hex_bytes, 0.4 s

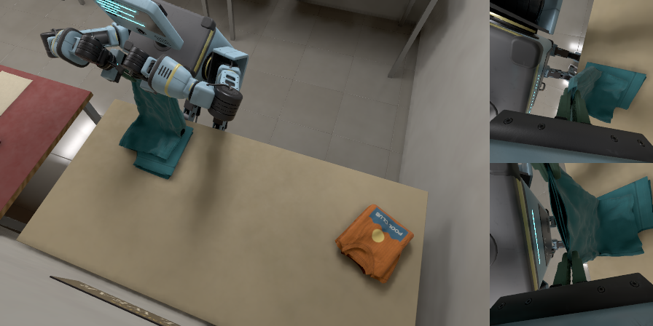R -472 891 843, 36 91 23, -34 35 -87, 5. L -337 889 790, 14 94 32, -34 35 -87, 6. Base. Camera 1239, -3 89 45, 100 3 0

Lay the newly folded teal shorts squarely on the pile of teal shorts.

8247B49A78437BE7D1FFF88579B9C082D7B17D0F60800800800
